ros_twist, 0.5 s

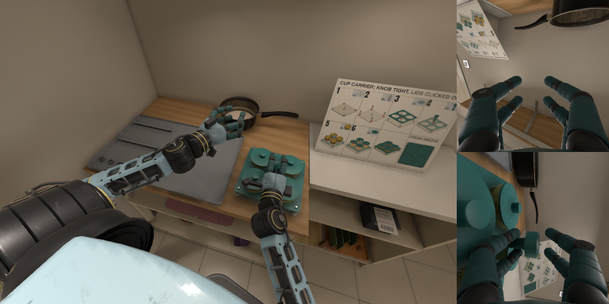R 513 95 536, 96 26 -14, 13 4 99, 37, tips 19 -27 131, 19 27 131, -19 27 131, -19 -27 131. L 515 261 663, 98 -17 0, 17 98 0, 34, tips 19 25 131, 19 -25 131, -19 -25 131, -19 25 131. Base. Head 32 49. Camera 118 43 1010, 56 34 -75, 52 -85 0

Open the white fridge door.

right_twist: {linear: {x: 0.003, y: 0.000, z: -0.001}, angular: {x: 0.00, y: 0.00, z: 0.00}}
right_gripper: {position: 0.018}
right_thumb: {thumb_x: 0.000, thumb_y: 0.015, thumb_z: 0.000}
right_index: {index_x: 0.000, index_y: -0.017, index_z: 0.000}
right_middle: {middle_x: 0.000, middle_y: -0.014, middle_z: 0.000}
right_ring: {ring_x: 0.000, ring_y: 0.015, ring_z: 0.000}
left_twist: {linear: {x: 0.000, y: 0.000, z: 0.000}, angular: {x: 0.00, y: 0.00, z: 0.00}}
left_gripper: {position: 0.034}
left_thumb: {thumb_x: 0.000, thumb_y: 0.000, thumb_z: 0.000}
left_index: {index_x: 0.000, index_y: 0.000, index_z: 0.000}
left_middle: {middle_x: 0.000, middle_y: 0.000, middle_z: 0.000}
left_ring: {ring_x: 0.000, ring_y: 0.000, ring_z: 0.000}
cmd_vel: {linear: {x: 0.000, y: 0.000}, angular: {z: 0.000}}
head: {pan: 0.00, tilt: 0.00}
